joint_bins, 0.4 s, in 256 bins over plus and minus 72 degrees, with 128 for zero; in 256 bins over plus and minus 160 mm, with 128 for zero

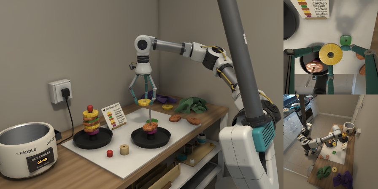R joints 141 34 -106 72 -66 101 -22, 666 -165 981, 1 0 -100, -53 -85 0, 66, tips 0 -39 199, 34 20 199, -34 20 199. Torso joints 133. Base. Camera -104 776 1411, 61 -73 -31, -77 -63 -4

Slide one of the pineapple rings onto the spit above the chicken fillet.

134 126 132 143 136 128 147 75 128 128 128 128 128 128 128 128 128 128 128 128 128
